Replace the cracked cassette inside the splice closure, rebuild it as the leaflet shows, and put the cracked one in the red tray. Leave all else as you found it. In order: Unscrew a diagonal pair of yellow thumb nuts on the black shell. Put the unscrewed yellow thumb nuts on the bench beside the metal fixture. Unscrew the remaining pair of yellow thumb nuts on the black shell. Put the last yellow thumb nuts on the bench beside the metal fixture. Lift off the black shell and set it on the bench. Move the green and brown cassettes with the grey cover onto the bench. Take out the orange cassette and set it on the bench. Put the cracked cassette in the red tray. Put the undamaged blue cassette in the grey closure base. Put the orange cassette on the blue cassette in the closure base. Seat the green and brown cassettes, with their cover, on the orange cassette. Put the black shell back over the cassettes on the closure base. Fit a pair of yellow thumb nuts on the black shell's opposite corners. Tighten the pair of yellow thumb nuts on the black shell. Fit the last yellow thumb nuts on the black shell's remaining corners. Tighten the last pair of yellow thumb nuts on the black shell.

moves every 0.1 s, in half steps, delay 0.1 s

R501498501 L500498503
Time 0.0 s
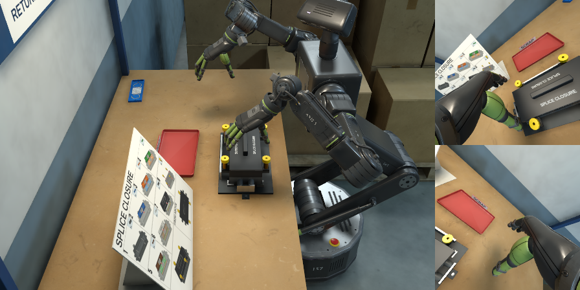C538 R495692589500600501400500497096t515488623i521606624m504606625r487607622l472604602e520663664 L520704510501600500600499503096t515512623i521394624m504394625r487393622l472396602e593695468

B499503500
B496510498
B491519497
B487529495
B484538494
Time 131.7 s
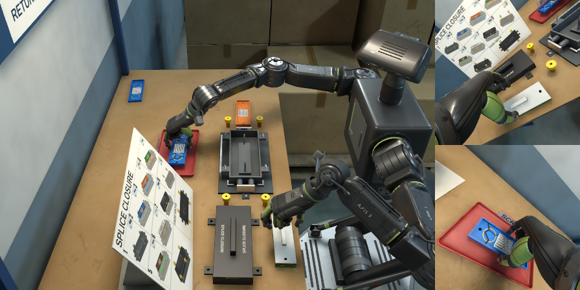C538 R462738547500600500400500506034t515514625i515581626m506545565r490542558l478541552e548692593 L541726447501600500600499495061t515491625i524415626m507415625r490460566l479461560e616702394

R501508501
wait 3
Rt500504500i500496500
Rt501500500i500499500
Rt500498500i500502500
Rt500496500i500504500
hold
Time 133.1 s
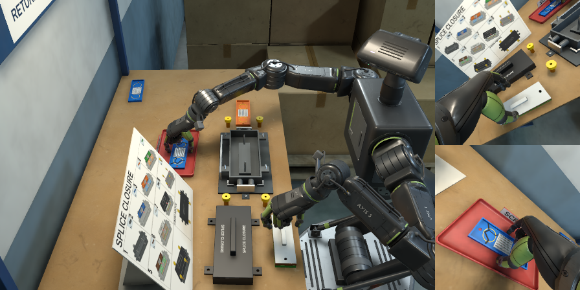C538 R462741547500600500400500506041t515509625i515585626m506544570r490541562l479540556e547694593 L541726447501600500600499495061t515491625i524415626m507415625r490460566l479461560e616702394

R503486503r500500502l500500502e500486497
R503464503r500500502
R503442503500500500500l501499502
R503432503r500499501
R503438525500502500500r500499501
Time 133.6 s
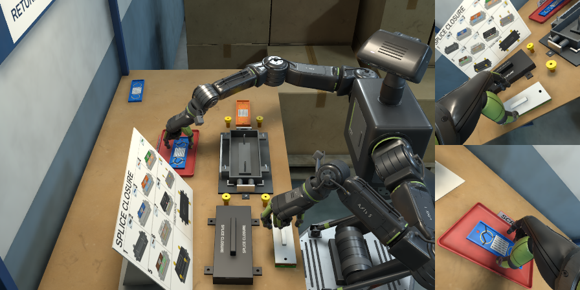C538 R462733547500600500400500506041t515509625i515585626m506544574r490541565l479539559e548688592 L541726447501600500600499495061t515491625i524415626m507415625r490460566l479461560e616702394

R508456564500504500500
R509476596500506500500
R512492610500506500500e519494580
R512500613500506500500e525496580
R511502612500506500500e526502573
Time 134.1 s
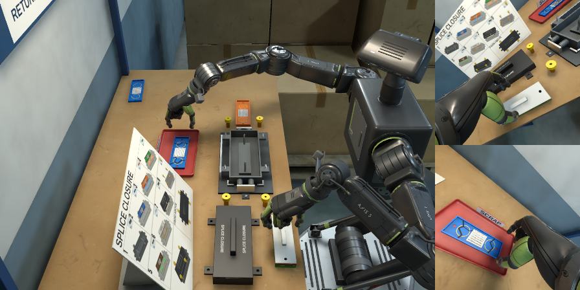C538 R464725568500600500401500511041t515509625i515585626m506544574r490540566l479539560e553685611 L541726447501600500600499495061t515491625i524415626m507415625r490460566l479461560e616702394

R512504610499506499500e526508568
R514504612499506499500e529508565
R512502613500508500500e533508560
R512502613500508500500e532508553
R512504613500506500500e529508548
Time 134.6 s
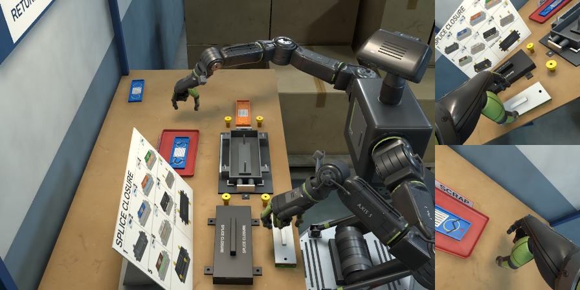C538 R468727599500600500401500517041t515509625i515585626m506544574r490540566l479539560e562687628 L541726447501600500600499495061t515491625i524415626m507415625r490460566l479461560e616702394

R512504613500506500500
R512504613500506500500
R512504613500506500500
R514504612500506500500
R514502612500508500500e520504522
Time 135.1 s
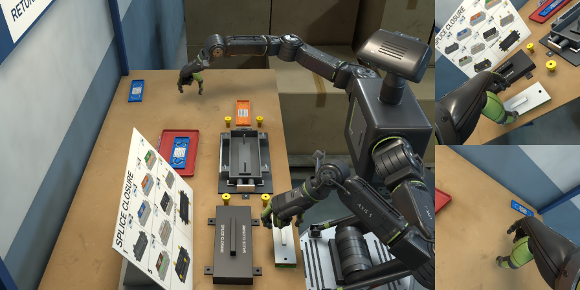C538 R471728629501600500403501523041t515509625i515585626m506544574r490540566l479539560e569691638 L541726447501600500600499495061t515491625i524415626m507415625r490460566l479461560e616702394

R512502610501508501500e514500517
R511502609501506501500
R511502595500506500500
R508502572
R505502544503502500500
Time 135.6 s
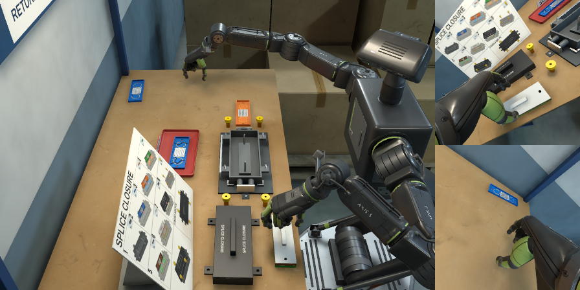C538 R474729657501600499404501529041t515509625i515585626m506544574r490540566l479539560e571692640 L541726447501600500600499495061t515491625i524415626m507415625r490460566l479461560e616702394

R503500517
hold
hold
hold
hold
hold
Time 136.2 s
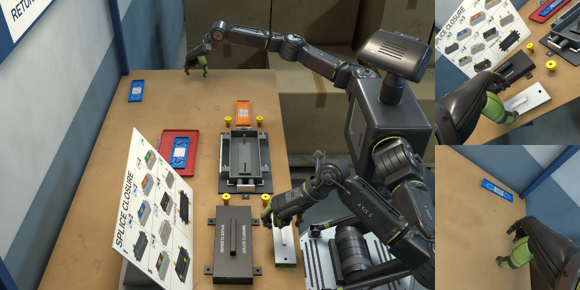C538 R475730661501600501404501529041t515509625i515585626m506544574r490540566l479539560e571692640 L541726447501600500600499495061t515491625i524415626m507415625r490460566l479461560e616702394

R500496500
hold
R500498497
hold
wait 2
B502494505
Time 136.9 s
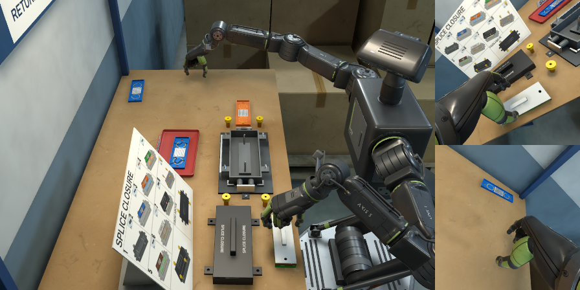C538 R474730661501600501404500529041t515509625i515585626m506544574r490540566l479539560e571692640 L541726447501600500600499495061t515491625i524415626m507415625r490460566l479461560e616702394

B506482515
B510470526
L497496511497500500500 B514460534
L499496507 B517451541
B520445547
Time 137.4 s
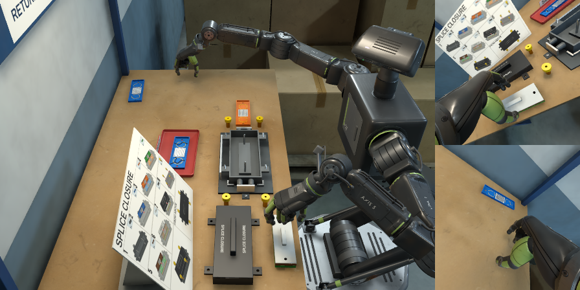C538 R460730661500600501402500521041t515509625i515585626m506544574r490540566l479539560e554692650 L544726454501600500600499503061t515491625i524415626m507415625r490460566l479461560e624702411

B521442550
B521442550
B520444549
B519448545
R501496499 B516455538
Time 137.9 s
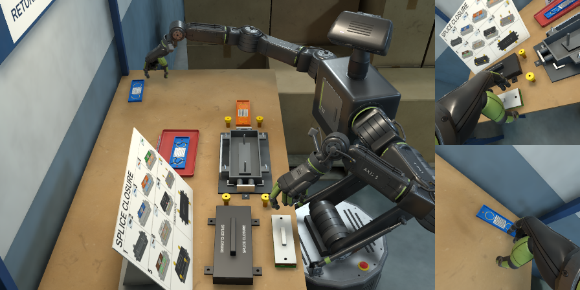C538 R426730658501600501400501502041t515509625i515585626m506544574r490540566l479539560e522692664 L548726470501600500598499522061t515491625i524415626m507415625r490460566l479461560e635702442

B512465529
B508476521
B504489510
hold
hold
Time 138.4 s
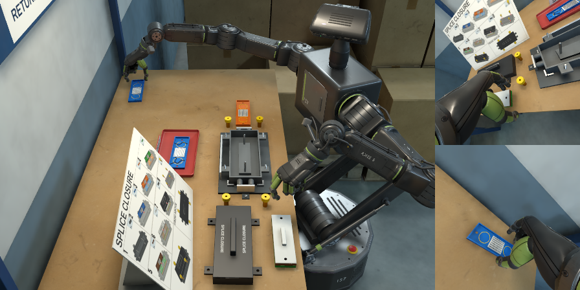C538 R411730654501600501400501494041t515509625i515585626m506544574r490540566l479539560e509692668 L548726477501600500595499530061t515491625i524415626m507415625r490460566l479461560e637703454

hold
hold
hold
hold
hold
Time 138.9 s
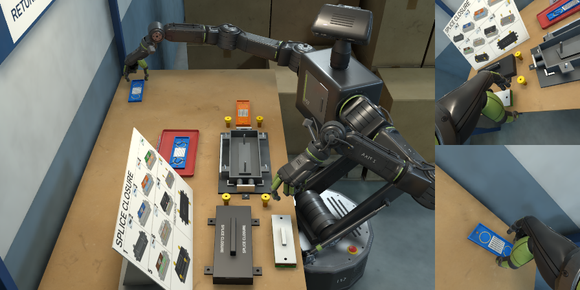C538 R412730654501600501400501494041t515509625i515585626m506544574r490540566l479539560e510692668 L548726477501600500595499530061t515491625i524415626m507415625r490460566l479461560e637702453

R497514500t500499500i500502500
R492532503499502501500
R489542503
R492544503500502503500
R496540501
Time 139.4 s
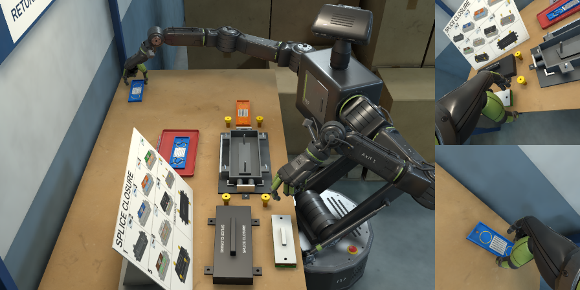C538 R410736655500600500400500495042t515508625i515586626m506544574r490540566l479539560e509695666 L548726476501600500595499530061t515491625i524415626m507415625r490460566l479461560e637702453

R500532503
R500518500
hold
hold
hold
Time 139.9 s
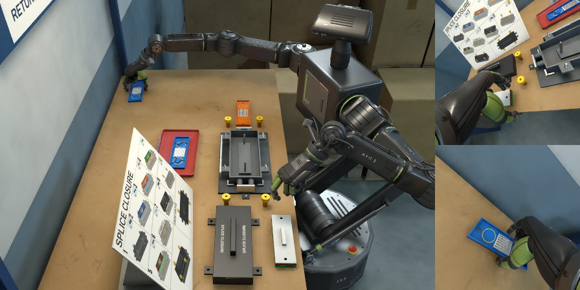C538 R409743655499600500400499495043t515508625i515587626m506544574r490540566l479539560e509698666 L548726476501600500595499530061t515491625i524415626m507415625r490460566l479461560e637702453

hold
Rt500510500i500490500
Rt500503500i500497500
R501502501500500500500t501507500i501496500m500500497r500500497l500500498
Rt501508499i501496499
Rm500500497r500500497l501500497
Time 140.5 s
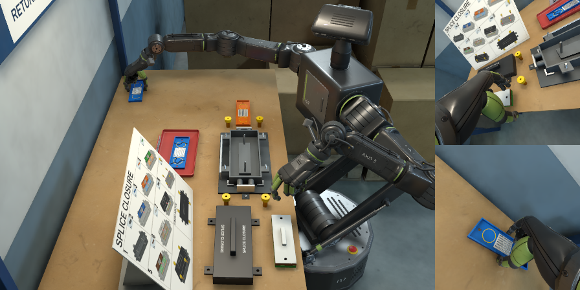C538 R410743655499600500400499495036t515511624i516581626m506544572r490540564l479539558e509698666 L548726476501600500595499530061t515491625i524415626m507415625r490460566l479461560e637702453

R501500501t501508500i500495500m500500497r500500497l501501497
Ri500495500m500500497
R500498500t500508500i500494500m500500497r500500497l500500498
R500496500m500500497r500501498l500500498
Rm500500497r500501498l500501498
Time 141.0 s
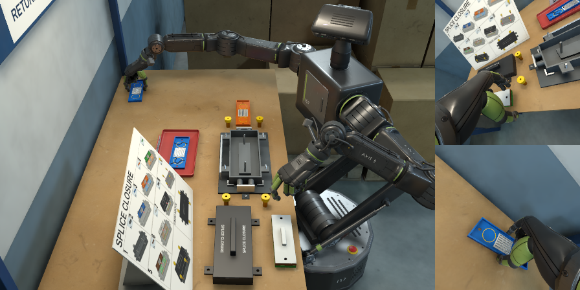C538 R410742655499600500400500495034t515513625i515580626m507544567r490540560l479540554e509698666 L548726476501600500595499530061t515491625i524415626m507415625r490460566l479461560e637702453

R501492501
R503490500
R501480499i500493499r500501499
R500464500
R501456501
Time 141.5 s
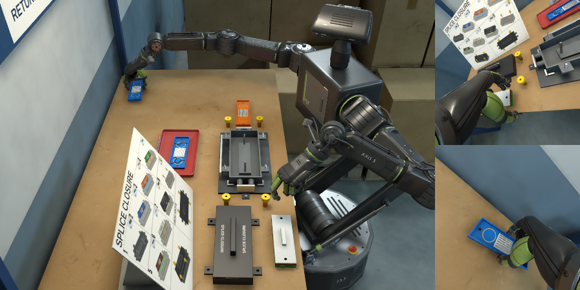C538 R409738654499600500400499495034t515513625i515580625m507544565r490542558l479541553e508697666 L548726477501600500595499530061t515491625i524415626m507415625r490460566l479461560e637702453

R503458500
R501468499
hold
R501496501
hold
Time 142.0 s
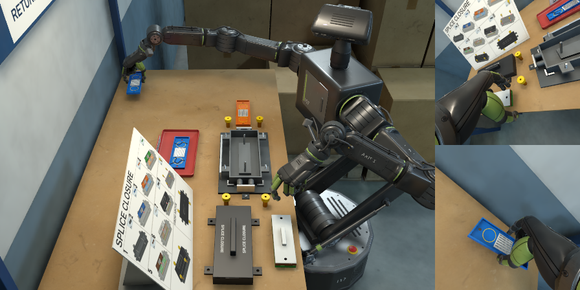C538 R409732654499600501400499495034t515513625i515580625m507544565r490542558l479541553e508694665 L548726476501600500595499530061t515491625i524415626m507415625r490460566l479461560e637702453

hold
hold
B499503498
B496511490
B493524480
B490536470
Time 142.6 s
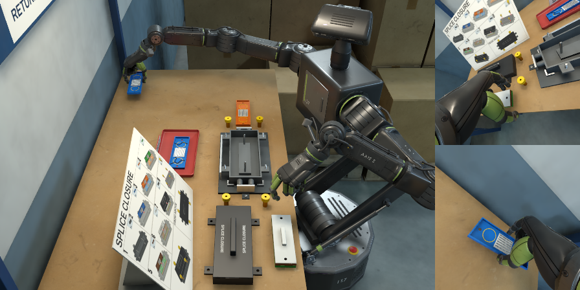C538 R412733657500600500400500497034t515513625i515580625m507544565r490542558l479541553e514694664 L547725476501600499596499528061t515491625i524415626m507415625r490460566l479461560e636702448

B487546462
B485553456
B484558452
B483560449
B484559450
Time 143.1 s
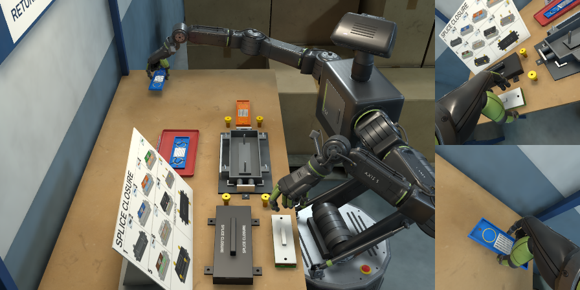C538 R441732661499600501401499513034t515513625i515580625m507544565r490542558l479541553e544694652 L546726461501600500599499512061t515491625i524415626m507415625r490460566l479461560e628702419

B485556453
B486550459
B488541466
B492530475
B495517484
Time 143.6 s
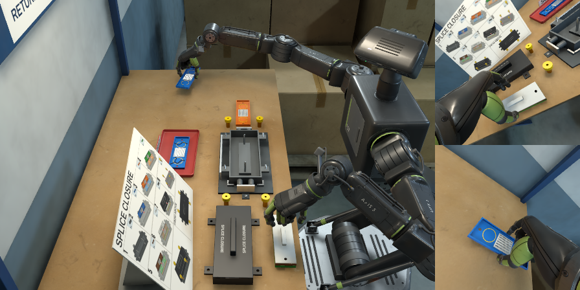C538 R470732661499600501404499529034t515513625i515580625m507544565r490542558l479541553e568694639 L542726448501600500600499497061t515491625i524415626m507415625r490460566l479461560e617702396

hold
Rt499507499i501494500
hold
hold
hold
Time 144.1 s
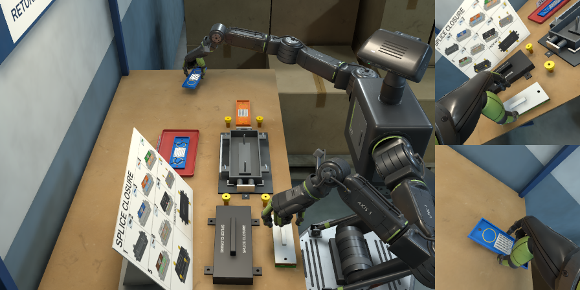C538 R473733663500600500405499530034t514514624i515581625m507544565r490542558l479541553e569694638 L541726448501600499600499495061t515491625i524415626m507415625r490460566l479461560e616702395

hold
hold
hold
R504476496
R507452487
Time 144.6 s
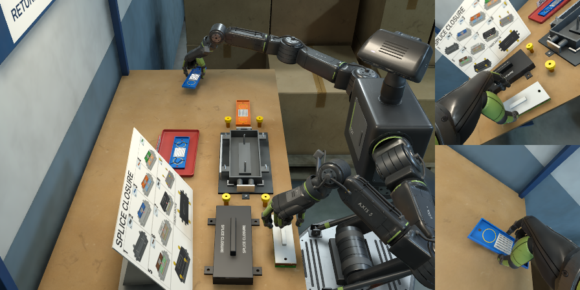C538 R473732662500600501405499530034t513514624i515581625m507544565r490542558l479541553e569693638 L541726448501600500600499495061t515491625i524415626m507415625r490460566l479461560e616702395

R517444457500498500500
R529454428500496500500
R537474411500494500500
R541490401500494500500
R540498396499494499500t502506500i501492500e526494520
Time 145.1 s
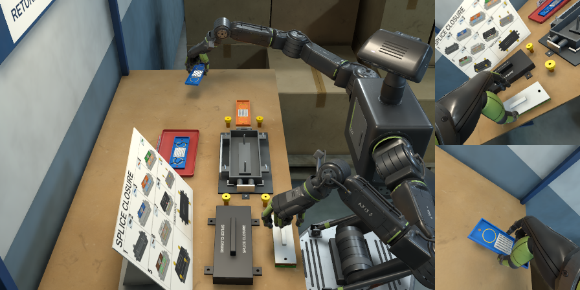C538 R479722646499600501404499527034t513514624i515581625m507544565r490542558l479541553e577691645 L541726447501600500600499495061t515491625i524415626m507415625r490460566l479461560e616702395

R541498395499494499500
R541498395499494499500
R541498395499494499500
R540498394499494499500t500508499i500494499
R539498395499494499500e489488489
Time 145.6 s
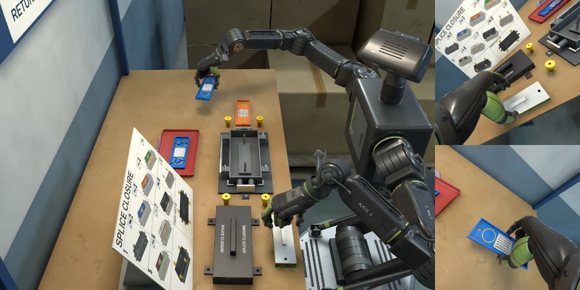C538 R489722617499600500402499522034t515513625i516580626m507544565r490542558l479541553e579689646 L541726447501600500600499495061t515491625i524415626m507415625r490460566l479461560e616702395

R540498396499494499500e484484485
R540496396499494499500e480486480
R540496396500492500500e473488473
R540498396500492500500e469490469
R540498396499494499500e466486464
